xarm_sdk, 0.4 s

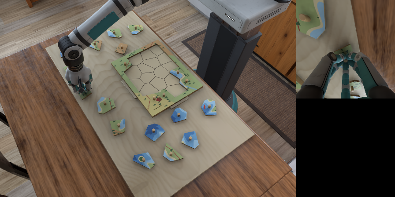R 817 -46 39, 7 -1 -100, 35 -94 3, 10, tips 0 -12 147, 13 -4 147, 8 11 147, -8 11 147, -13 -4 147. Base. Camera 893 624 907, -28 -45 -85, -83 55 -1
arm.set_servo_cartesian([816.9, -46.2, 39.1, 178.3, -3.5, 20.6])
arm.set_gripper_position(53)
arm.move_thumb(0.0, -12.5, 147.2)
arm.move_index(12.6, -4.0, 146.9)
arm.move_middle(7.8, 10.6, 147.0)
arm.move_ring(-7.6, 10.8, 147.5)
arm.move_little(-13.0, -4.1, 146.9)
base.move(0.0, 0.0, 0.0)

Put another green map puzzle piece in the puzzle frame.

arm.set_servo_cartesian([817.1, -45.9, 38.2, 178.3, -3.5, 20.6])
arm.set_gripper_position(0)
arm.move_thumb(0.0, -5.5, 144.1)
arm.move_index(4.7, -1.4, 143.3)
arm.move_middle(2.4, 3.6, 142.9)
arm.move_ring(-2.1, 2.5, 142.7)
arm.move_little(-4.8, -1.4, 143.2)
